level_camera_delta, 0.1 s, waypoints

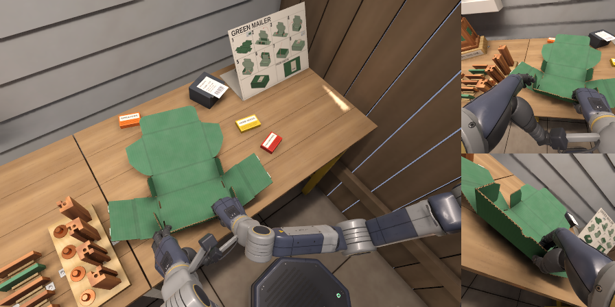R 25 820 248, -10 98 15, -51 -18 84, 0, tips 16 44 123, 20 58 123, 5 54 126, -13 54 122, -28 56 110. L -54 685 135, 35 87 34, 84 -13 -52, 96, tips 15 23 117, 21 -117 118, 4 -118 119, -13 -118 114, -28 -113 96. Base. Camera 896, 6 86 51, 100 -7 0

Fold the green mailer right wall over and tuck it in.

R503513496507500504500t502520490i500495498m500488494r500500500 L500500501501500500500l499498498 B500500500
